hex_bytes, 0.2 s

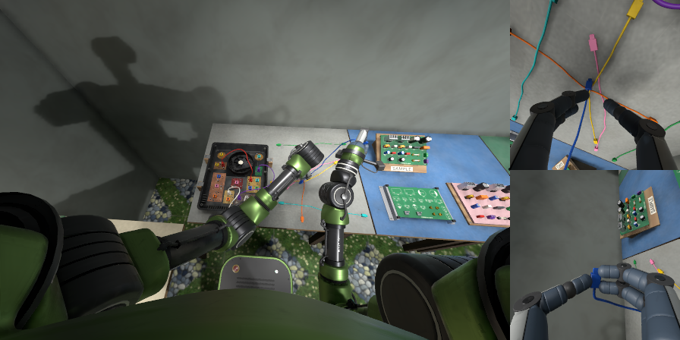R 372 468 400, 65 22 73, 11 92 -38, 7, tips 0 -12 129, 12 12 130, -12 11 130. L 214 721 428, 24 97 -1, -37 11 92, 28, tips 0 21 146, 12 -17 146, -12 -31 147. Base. Camera 802, 0 85 52, 100 0 0

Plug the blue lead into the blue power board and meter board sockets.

800800800800800800FFF8008008008008008008008008008227CD8A16F588956CC80800800800800800800800800800800800800
